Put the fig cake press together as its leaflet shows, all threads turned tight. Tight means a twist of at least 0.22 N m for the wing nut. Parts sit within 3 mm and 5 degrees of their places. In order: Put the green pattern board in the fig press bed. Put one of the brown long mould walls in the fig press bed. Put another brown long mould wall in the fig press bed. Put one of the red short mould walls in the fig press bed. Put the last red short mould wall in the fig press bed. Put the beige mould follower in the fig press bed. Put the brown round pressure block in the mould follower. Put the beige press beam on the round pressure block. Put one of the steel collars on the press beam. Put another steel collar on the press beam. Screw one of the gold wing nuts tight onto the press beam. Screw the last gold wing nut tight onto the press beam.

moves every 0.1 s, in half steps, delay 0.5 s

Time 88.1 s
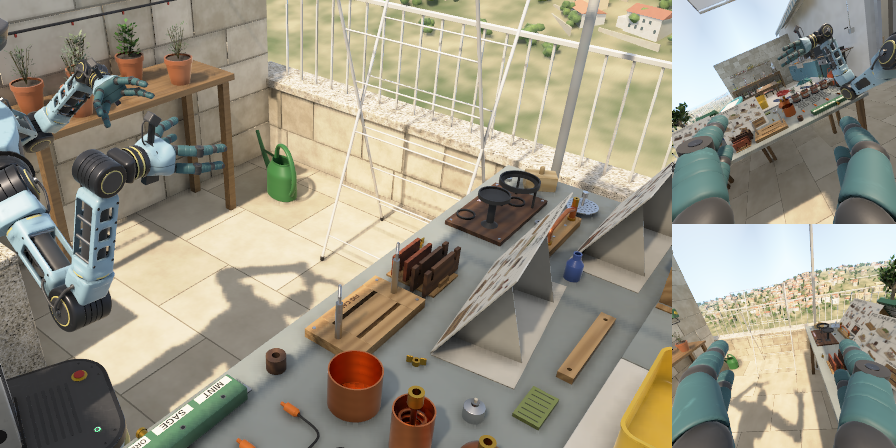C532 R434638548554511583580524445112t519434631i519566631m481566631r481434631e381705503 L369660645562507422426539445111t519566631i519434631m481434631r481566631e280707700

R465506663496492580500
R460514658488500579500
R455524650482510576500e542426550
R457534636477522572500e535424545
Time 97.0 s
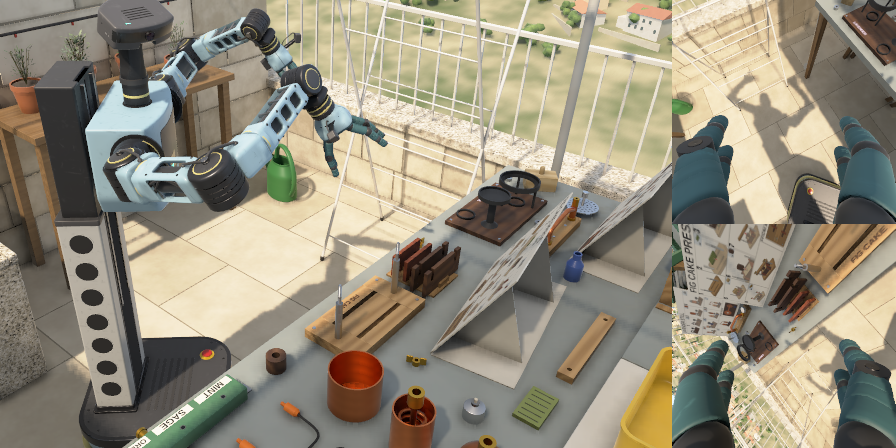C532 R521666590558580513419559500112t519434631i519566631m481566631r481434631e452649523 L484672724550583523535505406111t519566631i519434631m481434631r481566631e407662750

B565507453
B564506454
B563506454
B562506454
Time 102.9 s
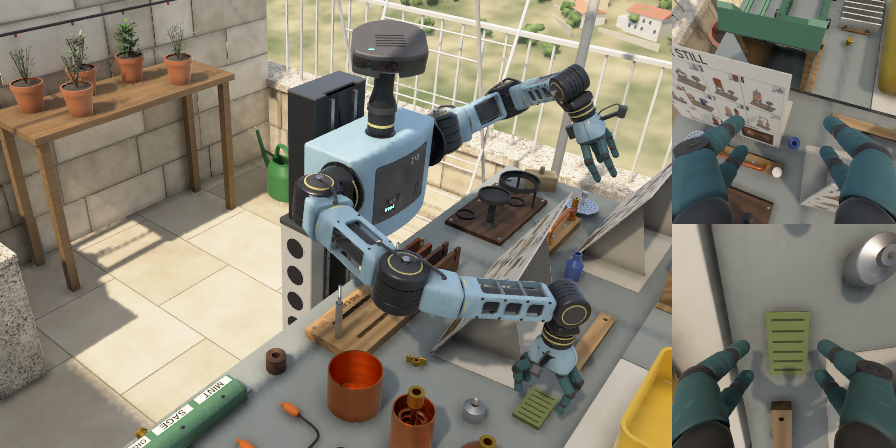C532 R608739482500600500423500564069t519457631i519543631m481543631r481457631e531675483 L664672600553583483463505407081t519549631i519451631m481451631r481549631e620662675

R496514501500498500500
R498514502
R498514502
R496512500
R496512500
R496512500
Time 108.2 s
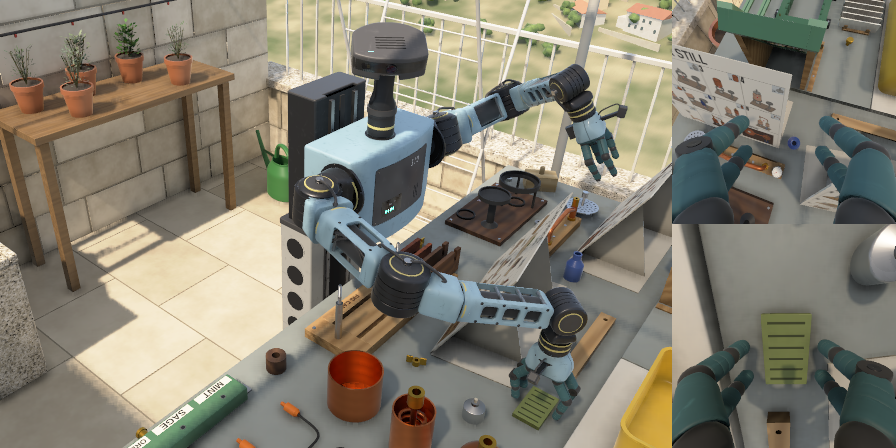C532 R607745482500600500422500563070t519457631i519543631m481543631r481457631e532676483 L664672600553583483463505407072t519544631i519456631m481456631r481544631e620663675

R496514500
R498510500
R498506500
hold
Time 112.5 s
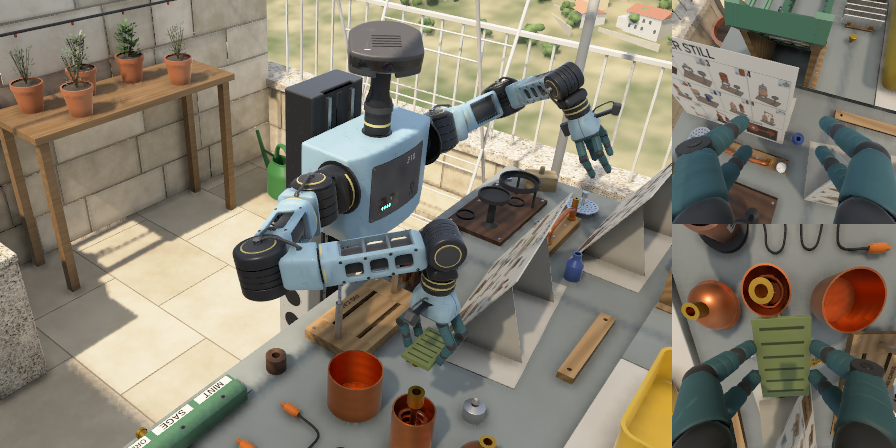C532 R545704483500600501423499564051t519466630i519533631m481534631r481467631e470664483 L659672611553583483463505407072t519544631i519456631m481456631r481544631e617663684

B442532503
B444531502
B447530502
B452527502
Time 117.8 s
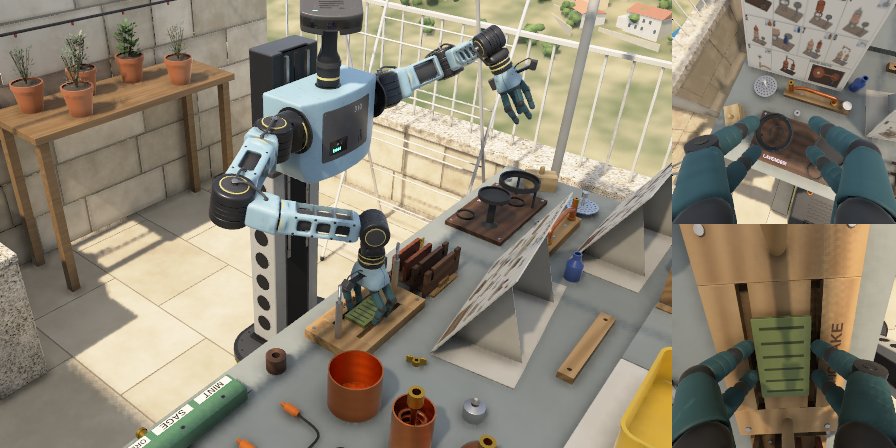C532 R524743548500600501425499566063t519461630i519540631m481542631r481462630e449674548 L634672679553583484465505407050t519533631i519467631m481467631r481533631e589662753

R498456500t500503500r500501500
R498462502r500503500
Rt500503501
Rr500502501
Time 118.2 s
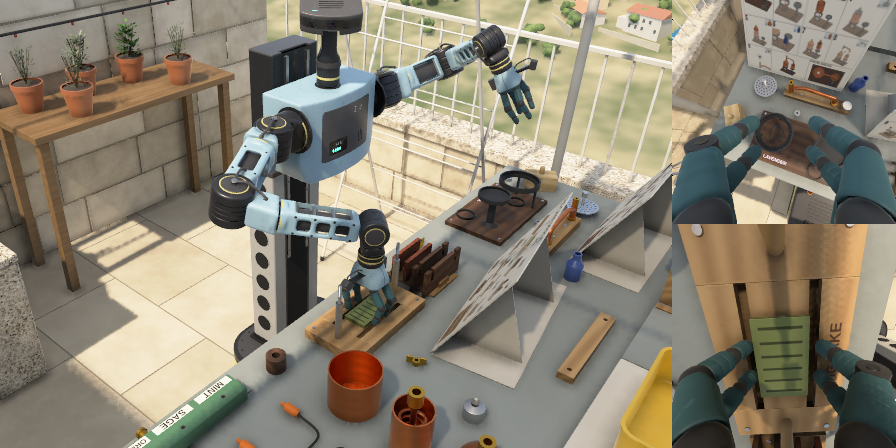C532 R524742548500600501425499566066t519457630i519540631m481540631r481459630e449673548 L634672679553583484465505407050t519533631i519467631m481467631r481533631e589662753

hold
hold
hold
hold
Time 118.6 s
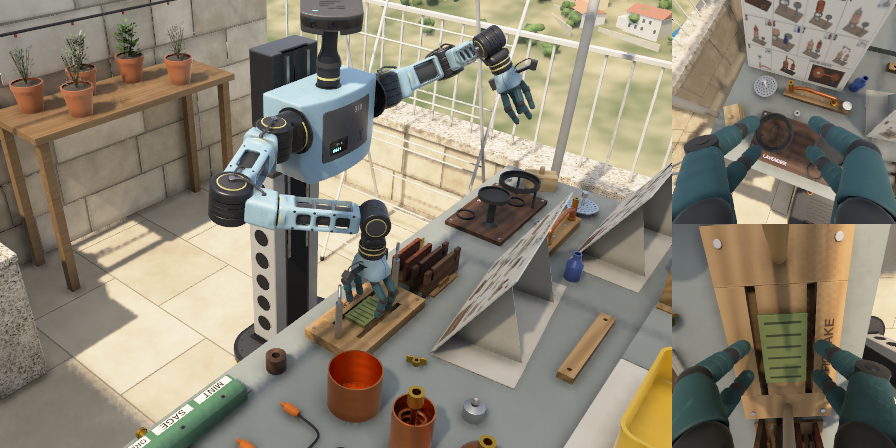C532 R524735547500600501425499566064t519459630i519539631m481540631r481460630e448672549 L634672679553583484465505407050t519533631i519467631m481467631r481533631e589662753

hold
R500500502
hold
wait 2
R507474511497500496500t500506500i500494501m500494501r500506500e502486498 Lt500494500i500506500m500506500r500494500
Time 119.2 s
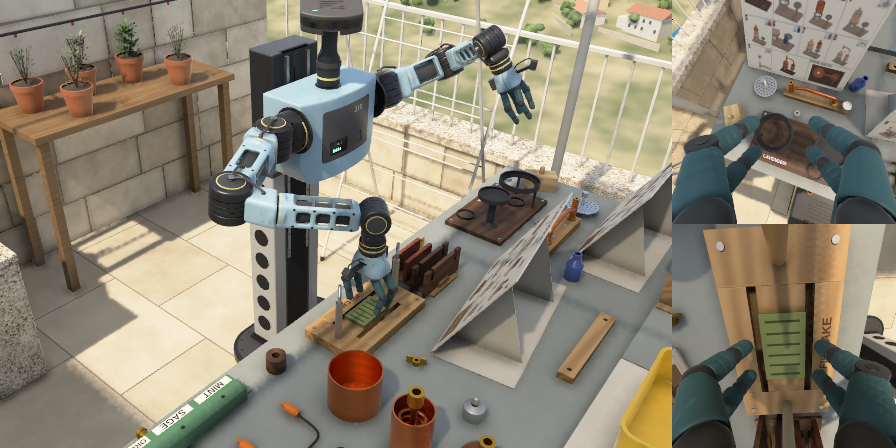C532 R524735548500600501425499566063t519460631i519539631m481540631r481460631e448672549 L634672679553583484465505407050t519533631i519467631m481467631r481533631e589662753

R521450527491498491500t500512500i500488501m500488501r500512500 Lt500497499i500505499m500505499r500495499
R546436554482498480500t500512500i500488500m500488500 Lt500487497i500520495m500520495r500480495
R568442581475498471500t500512500i500488500m500488500r500512500 Lt500495500i500505500m500505500r500495500
R588456600480498467500t500512500i500487500m500487500r500513500 Lt500496501i500503501m500503501r500497501
R597470609489496472500t500504499i500494499m500494499r500506499 Lt500499501i500501501m500501501r500499501
R601482611504496486500t500514496i500479493m500479493r500521493e620496493 Lt500486496i500521493m500521493r500479493
R603492610512496503500t500504499i500494498m500492498r500506498e647494502 Lt500499500i500501500m500501500r500499500
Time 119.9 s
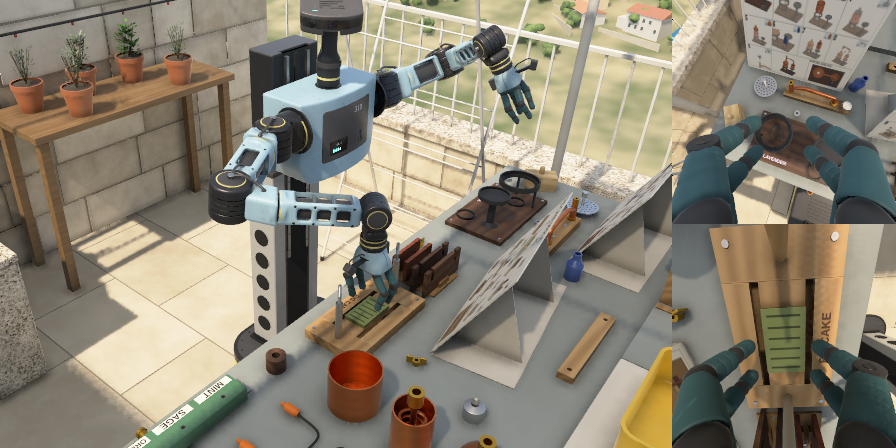C532 R526730550503600498425504566048t519468631i519532631m481533632r481467632e449669548 L634672679553583484465505407042t519529631i519471631m481471631r481529631e589662753

R605500608518496520500t500514496i500478492m500479492r500521492e671494521
R604508604520496533500t500520490i500466481m500471483r500529483 Lt500506502
R582518587516498530500t500520490i500470482m500472483r500528483 Li500494502m500494502r500506502
R556524566509498521500t500490504i500514506m500512505r500488505
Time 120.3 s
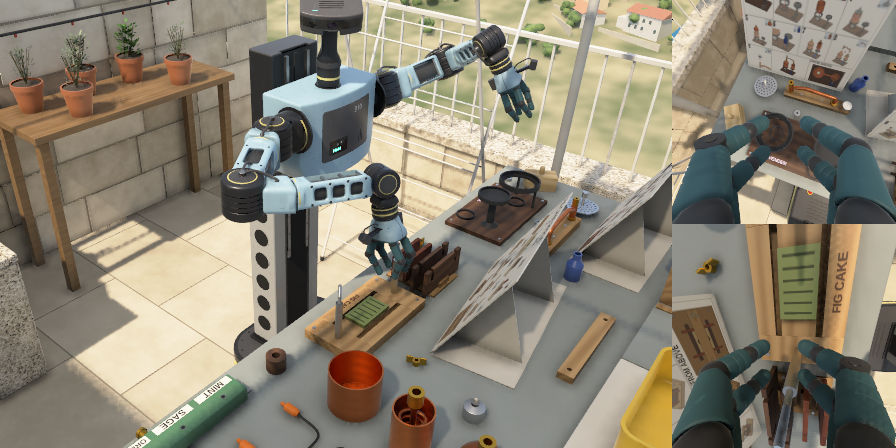C532 R542723567520597487426524563025t519479631i519521631m481522631r481479631e462669546 L634672679553583484465505407028t519523631i519478630m481478630r481522630e589662753

R528520536505498511500i500516507m500513506r500486506
R510512515t500490504m500513505r500487505
Ri500509503
hold
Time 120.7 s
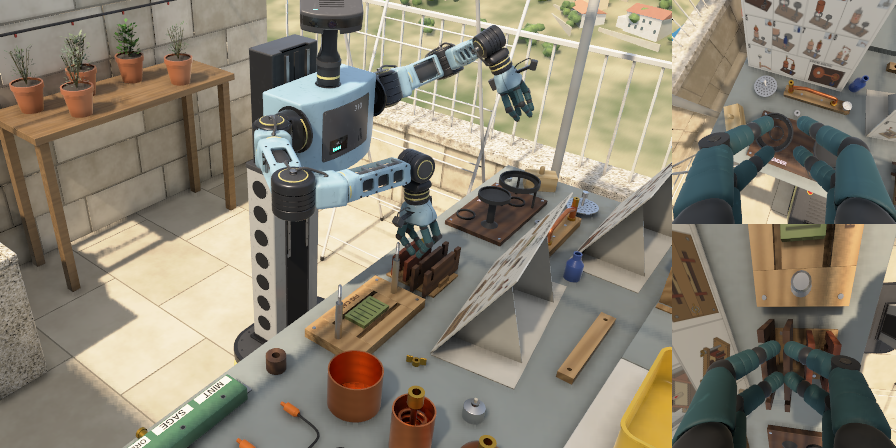C532 R560723585507600497423507563000t519492626i519503625m481505626r481495626e491668552 L635672679553583484465505407025t519522631i519480630m481480630r481520630e589662753

Rm500501500r500499500
hold
Rt500501500i500499500m500499500
R496500498r500501500
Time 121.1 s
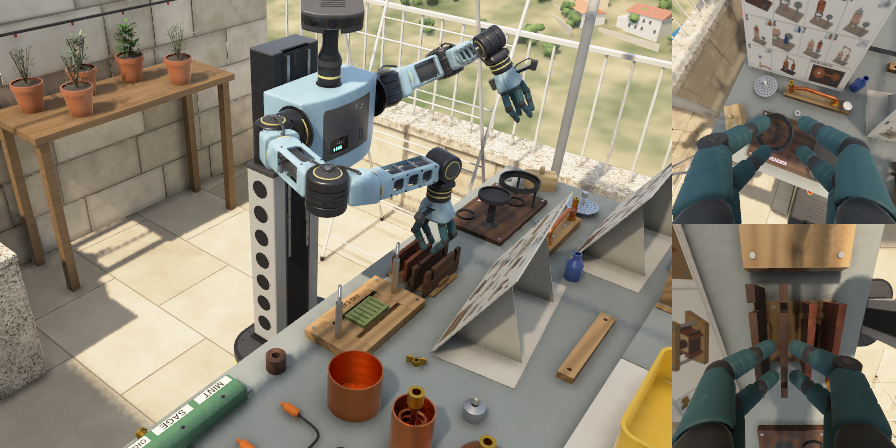C532 R565726592500600500422500563018t519482631i519517631m481517631r481483631e498670555 L634672679553583484465505407027t519522631i519478631m481478631r481522631e589662754

hold
hold
hold
R496514498
R496530498i500501500
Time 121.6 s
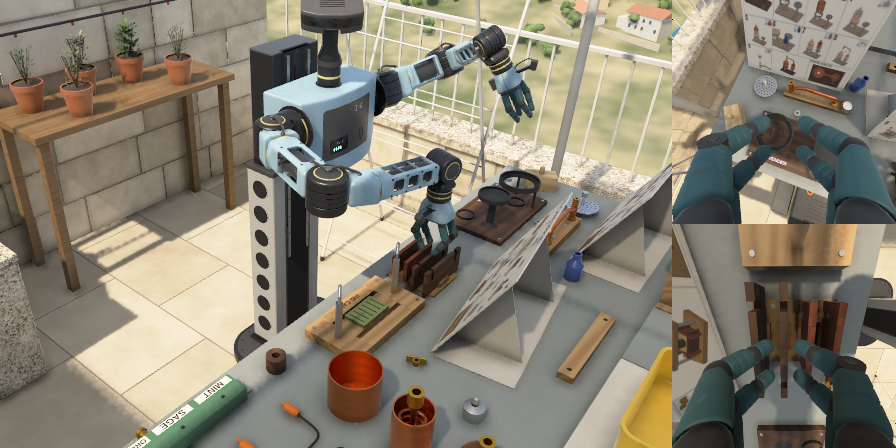C532 R565726592500600500422500563019t519482631i519518631m481518631r481482631e498670555 L634672679553583484465505407027t519522631i519478631m481478631r481522631e589662754

R496542498
R498540498
R498528500
hold
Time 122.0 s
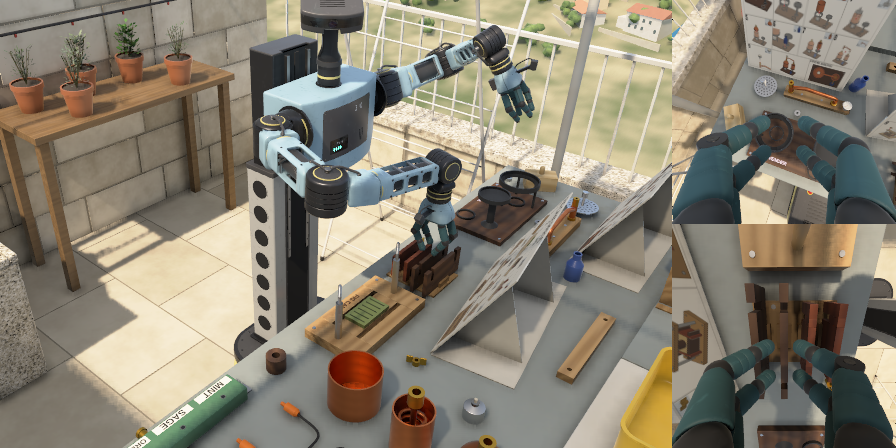C532 R565727591500600500422500563018t519483631i519517631m481517631r481483631e498670555 L634672679553583484465505407027t519522631i519478631m481478631r481522631e589662754

hold
hold
R496498500500502500500
Rt500504500i500495500m500495500r500505500
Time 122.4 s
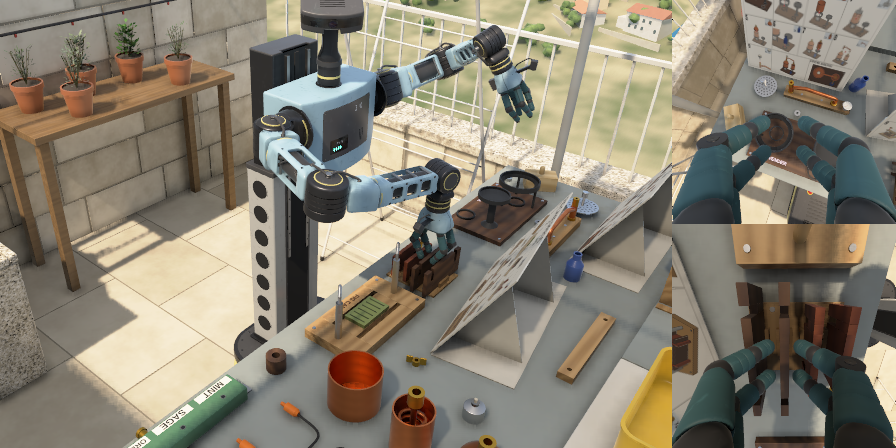C532 R565734591500600500422500563019t519483631i519518631m481517631r481483631e498673555 L634672679553583484465505407027t519522631i519478631m481478631r481522631e589662754

hold
Rt500504500i500495500m500495500r500505500
R498500500t500504500i500495500m500496500r500504500
Rt500508497i500487495m500487495r500513495
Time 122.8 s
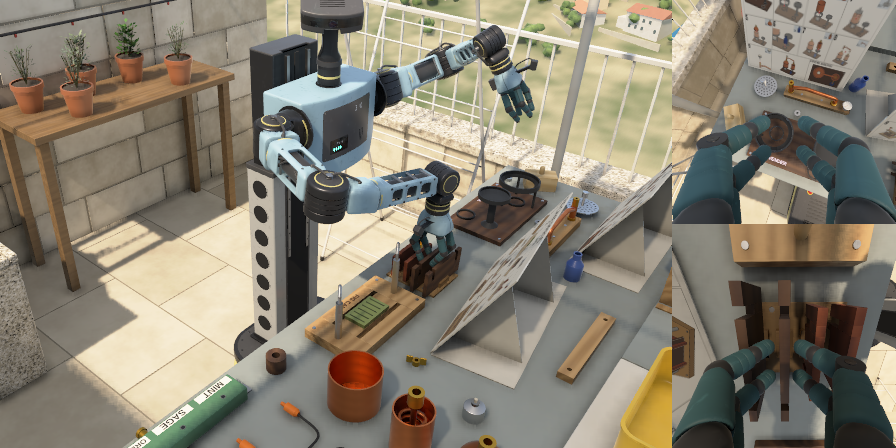C532 R565734591500600500423500563019t519483631i519518631m481517631r481483631e498673555 L634672679553583484465505407027t519522631i519478631m481478631r481522631e589662754

Rt499518491i500473484m500473484r500527484
R498490500t499523486i500466476m500465476r500534476
R498460500t500520489i500470480m500469480r500530480
R494426497
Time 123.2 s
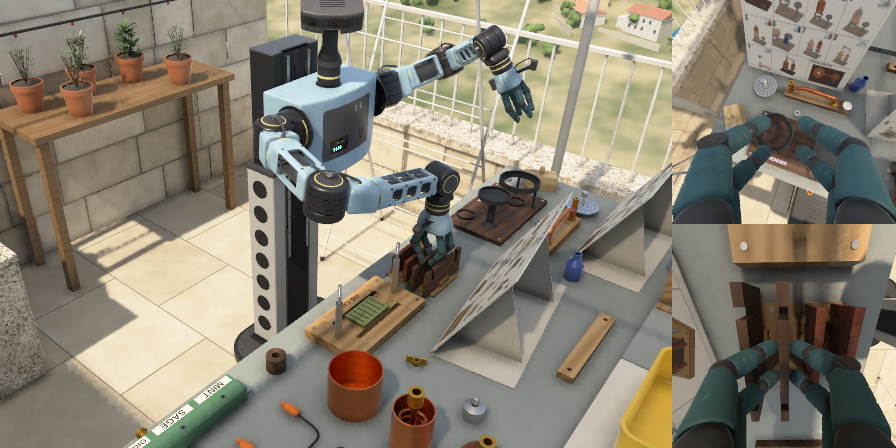C532 R565734591500600500423500563009t519487631i519513631m481513631r481488631e498673555 L634672679553583484465505407027t519522631i519478631m481478631r481522631e589662754

R489388489500500498500i500469480m500469479r500531480
R479370475500500496500
R460372449499500494500
R439392422499498494500
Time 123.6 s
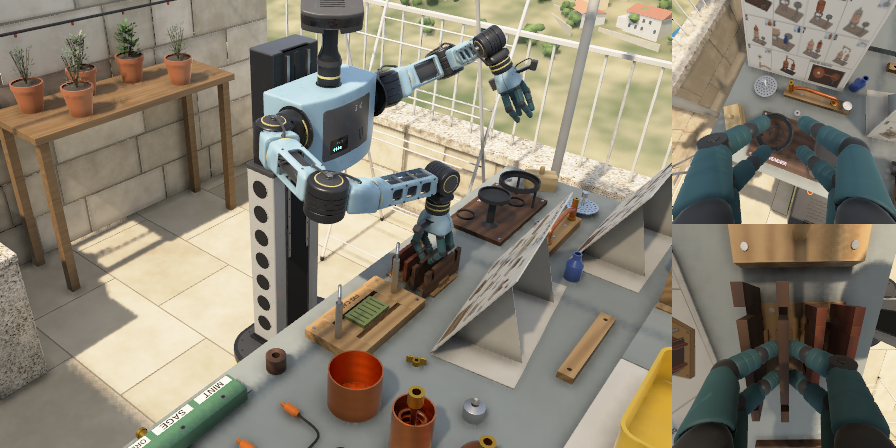C532 R565731591500600500423500564003t519490629i519510630m481510630r481490630e498672555 L634672679553583484465505407027t519522631i519478631m481478631r481522631e589662754

R422424398499498494500
R410458384499500496500
R405488377499500496500
R405512375499500496500
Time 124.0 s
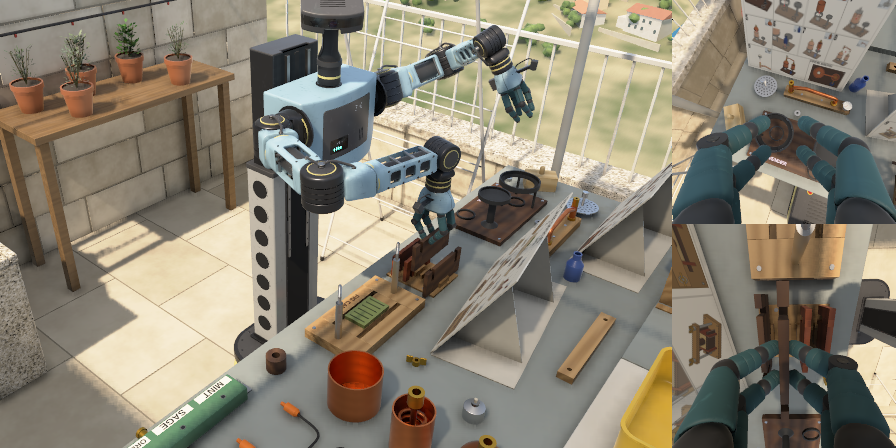C532 R561710585503600499423503564003t519490629i519510630m481510630r481490630e493664553 L634672679553583484465505407027t519522631i519478631m481478631r481522631e589662754

R407534377497500494500
R412556384
R425584404497500496500
R443602426
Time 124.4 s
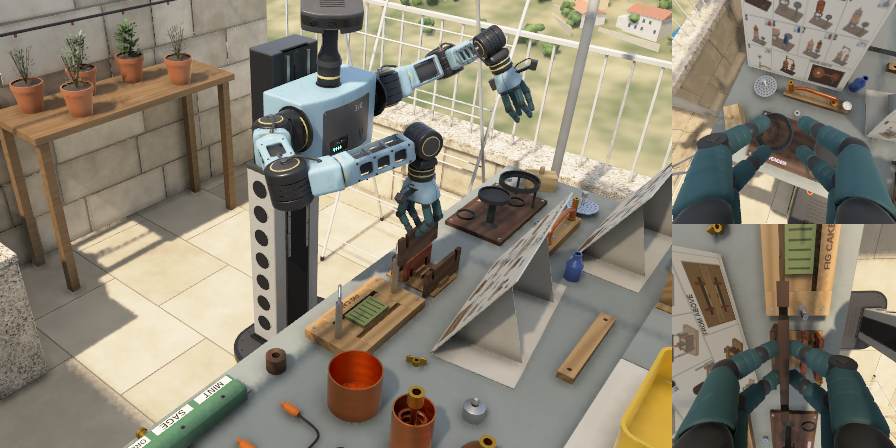C532 R547703565507600499423506563003t519490629i519510630m481510630r481490630e473662547 L634672679553583484464505407027t519522631i519478631m481478631r481522631e589662754

R465600457498500498500
R482582480
R493548495
hold
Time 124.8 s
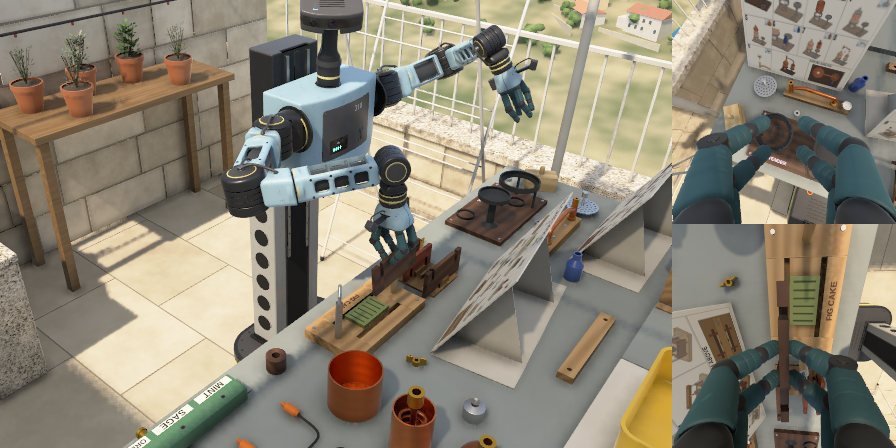C532 R533714546510599498423509563003t519490629i519510630m481510630r481490630e453667547 L634672679553583484465505407027t519522631i519478631m481478631r481522631e589662754

R498504502
hold
hold
hold
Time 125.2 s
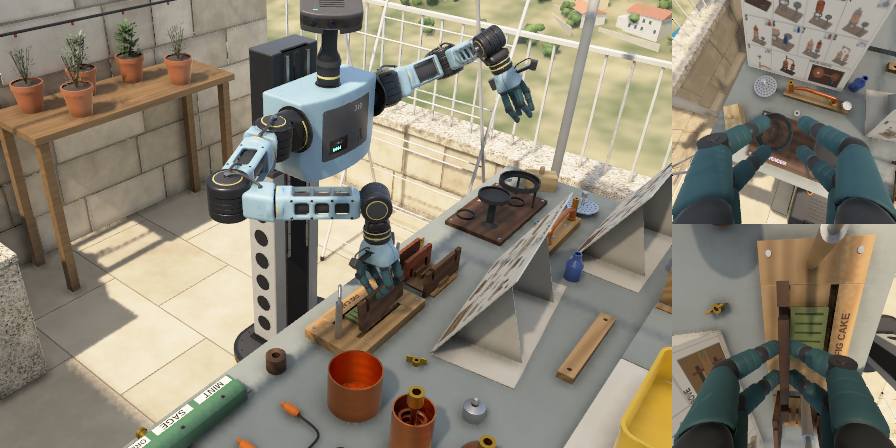C532 R530727542511599498423510563003t519490629i519510630m481510630r481490630e447671549 L634672679553583484465505407027t519522631i519478631m481478631r481522631e589662754

hold
R500498504
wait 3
R500504500
R500510500
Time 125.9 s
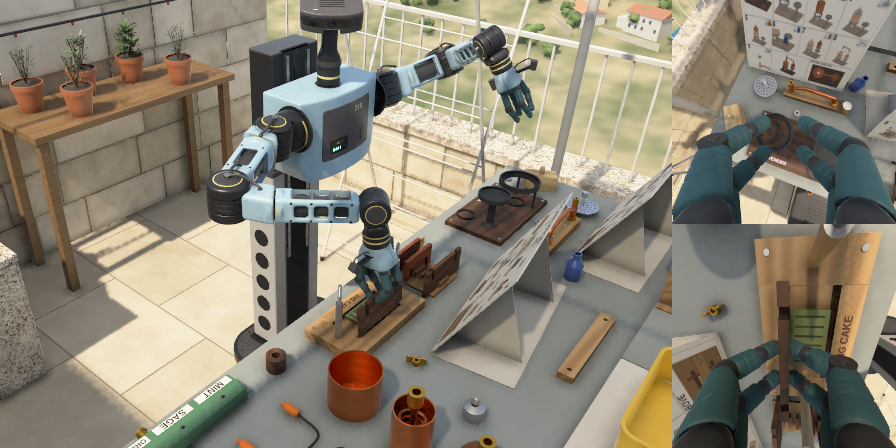C532 R530727542511599498423510563003t519490629i519510630m481510630r481490630e447671549 L634672679553583484465505407027t519522631i519478631m481478631r481522631e589662753

R500514502
R498512502
R496508503
R493504505
R493502505502500500500
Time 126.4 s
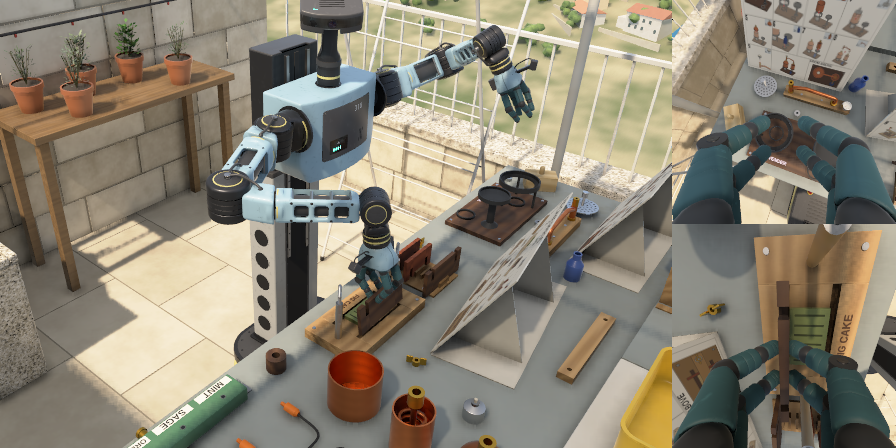C532 R530727542511599498423510563003t519490629i519510630m481510630r481490630e447671549 L634672679553583484465505407027t519522631i519478631m481478631r481522631e589662754

R494502503504500502500
R498502498507500507500
R503502492509500509500e525498493
R503502488509500511500e531494492
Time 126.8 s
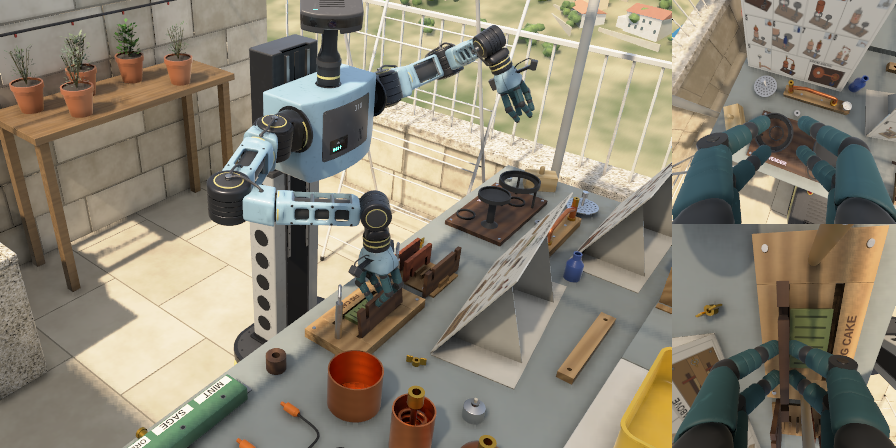C532 R530729543511599497423510563003t519490629i519510630m481510630r481490630e447671549 L634672679553583484465505407027t519522631i519478631m481478631r481522631e589662754

R504500486507500509500
R503502492503500508500
R502504498497500508500
R501508504493500505500
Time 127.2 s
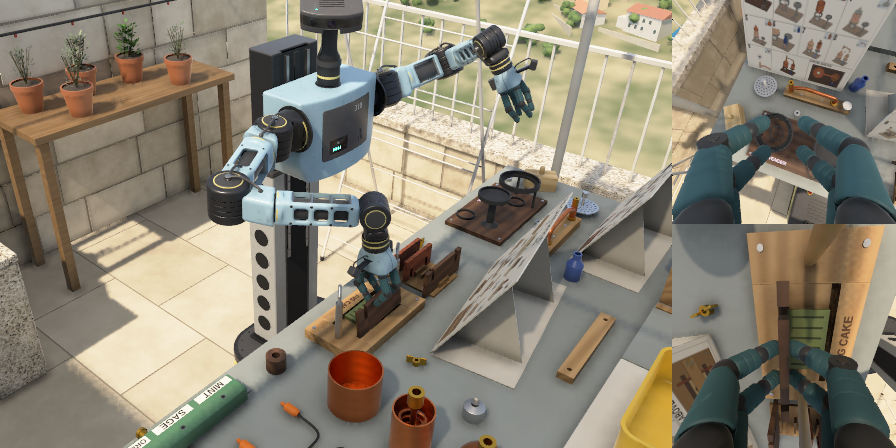C532 R529730543508600500423507563003t519490629i519510630m481510630r481490630e449672548 L634672679553583484465505407027t519522631i519478631m481478631r481522631e589662753

R501508504493500505500
R501508504
R501506504
R500504502
